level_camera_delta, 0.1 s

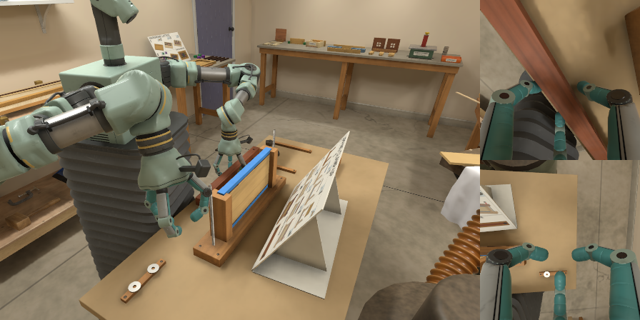R -108 382 415, 22 95 -22, -86 7 -51, 40, tips 0 -28 133, 24 14 132, -24 14 133. L -39 629 1001, 0 100 0, 87 0 -49, 62, tips 0 39 147, 34 -20 146, -34 -20 146. Base. Camera 651, 0 50 87, 100 0 0

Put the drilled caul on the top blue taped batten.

R500500500500500500501t500500500i500500500m500500500 L500500500500500500490t500490502i493504502m507504502 B500500500
